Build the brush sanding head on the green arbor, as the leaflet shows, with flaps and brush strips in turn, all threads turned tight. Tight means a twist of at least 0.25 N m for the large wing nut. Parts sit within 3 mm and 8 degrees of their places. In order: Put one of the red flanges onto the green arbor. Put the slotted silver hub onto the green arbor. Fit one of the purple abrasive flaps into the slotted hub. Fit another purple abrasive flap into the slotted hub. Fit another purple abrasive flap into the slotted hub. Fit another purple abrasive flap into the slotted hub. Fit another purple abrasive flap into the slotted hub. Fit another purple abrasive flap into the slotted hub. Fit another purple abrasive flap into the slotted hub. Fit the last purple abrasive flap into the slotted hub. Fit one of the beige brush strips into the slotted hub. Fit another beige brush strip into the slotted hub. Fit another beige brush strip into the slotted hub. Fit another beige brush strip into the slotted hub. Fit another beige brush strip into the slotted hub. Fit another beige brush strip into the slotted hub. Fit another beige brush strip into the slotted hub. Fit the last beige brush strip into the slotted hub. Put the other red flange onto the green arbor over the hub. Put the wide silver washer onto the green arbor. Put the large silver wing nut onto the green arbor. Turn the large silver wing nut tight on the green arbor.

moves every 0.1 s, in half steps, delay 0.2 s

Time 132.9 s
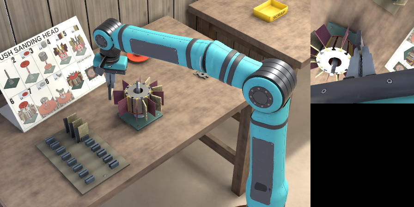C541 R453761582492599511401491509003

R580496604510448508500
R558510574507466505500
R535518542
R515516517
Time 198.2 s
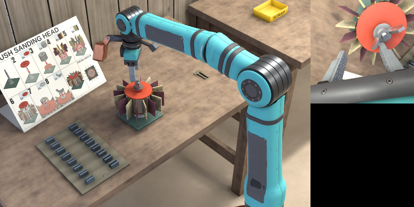C541 R472766602500600500487500401062

R535498456502478501500
R509498445500478500500
R483498441501478498500
R459498453499478497500
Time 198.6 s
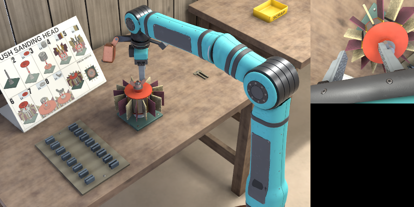C541 R480766601500600500499500400061

R441498469500478500500
R436500498500478500500
R442500521499478502500
R461500542500478500500
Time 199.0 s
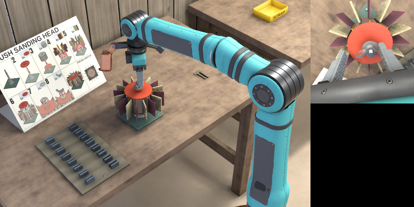C541 R475766593500600500512500401062

R482498553500478500500
R509498551500478500500
R532498543500478500500
R548498520499478502500
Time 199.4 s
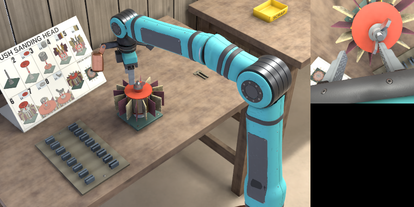C541 R467767598500600500525500403062

R555496497500478500500
R547496470502478501500
R533498451500478500500
R508498443500480500500
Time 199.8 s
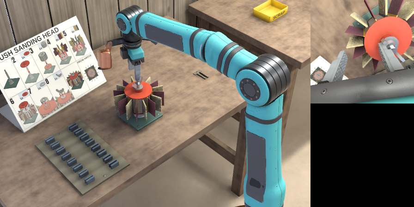C541 R473767603500600500537500407062

R489498442498480499500
R475498455500484500500
R472500467500486500500
R488508478
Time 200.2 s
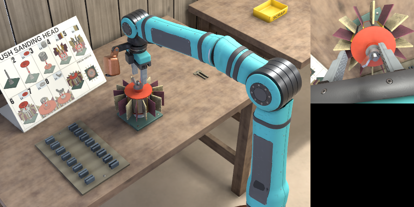C541 R476767595500600500548500412061

R508518480
R519520484
hold
hold
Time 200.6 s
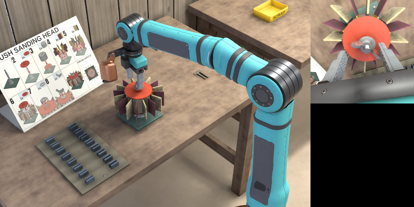C541 R473768590500600500553500415062

hold
hold
R503496499500500500460
R503498499500500500460
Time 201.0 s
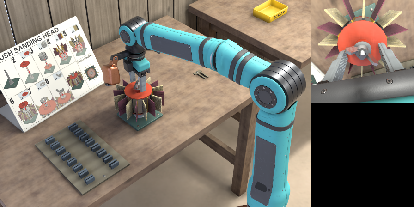C541 R475770589500600500553500415062

R503498499500500500460
R501498498500500500464
hold
hold
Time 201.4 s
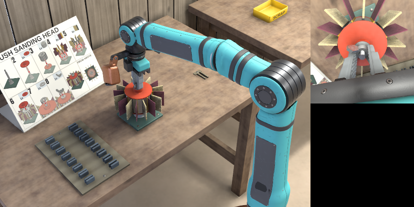C541 R475770589500600500553500415022

R503498499500502500500
R503498499500528500500
R503498499500562500500
R503498499500592500500
R503498499500604500500
R503498499500600500500
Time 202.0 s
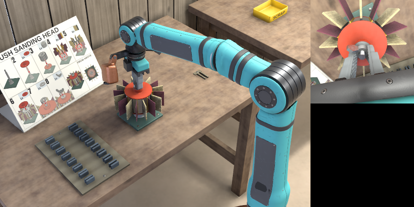C541 R475770589500600500542500409022

R503498499500594500500
R503498499500582500500
R503498499500574500500
R503496499500566500500
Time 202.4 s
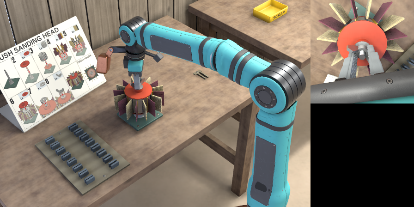C541 R475770589500600500485500401022

R503496499500560500500
R503496499500556500500
R503496499500552500500
R503496499500544500500
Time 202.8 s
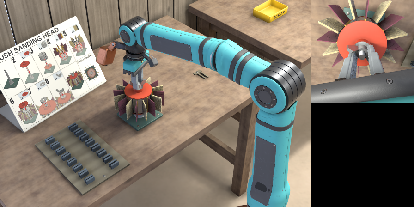C541 R475770589500600500448500415022

R503498499500496500500
hold
hold
hold
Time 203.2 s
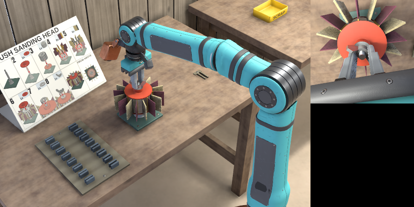C541 R475770589500600500431500428022

hold
R502498501500498500525
hold
hold
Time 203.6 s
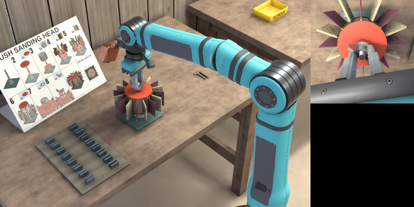C541 R475770589500600500437500422021

hold
R501494498
R502476496
R501450498
R503416499
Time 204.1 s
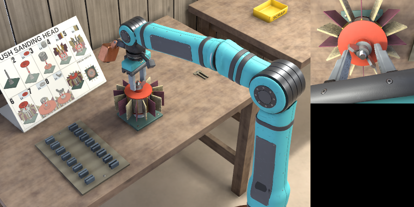C541 R475770589500600500438500422046

R503392499
R503384499
R501392498
R501418498
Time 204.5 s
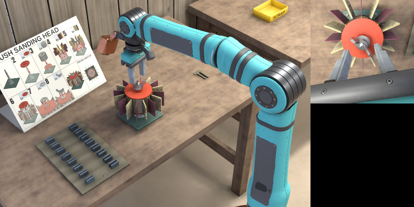C541 R475759589500600500438500422046

R501444498
R503470499
hold
hold
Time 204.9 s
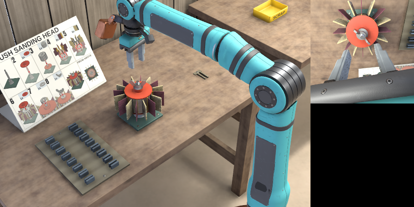C541 R475744589500600500438500422046

hold
hold
hold
hold
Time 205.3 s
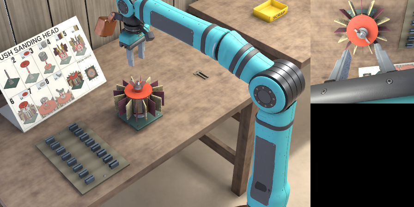C541 R475742589500600500438500422046

hold
hold
hold
hold
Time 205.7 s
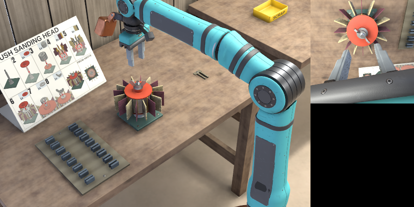C541 R475742589500600500438500422046

hold
hold
hold
hold
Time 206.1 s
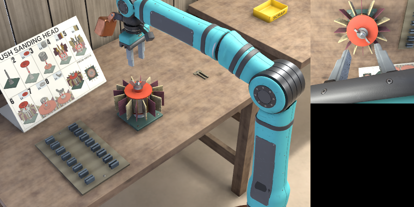C541 R475742589500600500438500422046

done
